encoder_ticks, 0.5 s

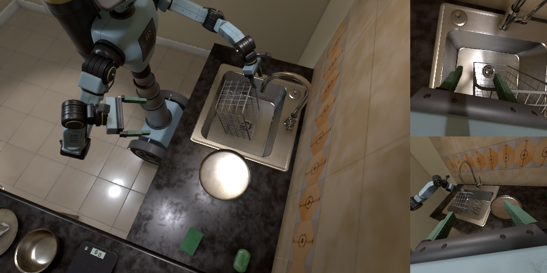R joints -12 54 72 138 -72 87 3, 280 -375 1204, 77 49 -42, 50 -86 -7, 110. L joints 58 19 -52 83 -142 87 39, 604 116 939, 46 -6 -88, -10 -99 1, 70. Torso joints 290. Camera 605 -670 1905, -14 38 -91, 94 34 0
1915,2660,2866,3621,1233,3042,2087,110,2712,2267,1460,2992,428,3042,2493,70,290

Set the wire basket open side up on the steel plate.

1914,2659,2866,3622,1232,3042,2086,110,2734,2252,1461,2963,572,3211,2553,53,291
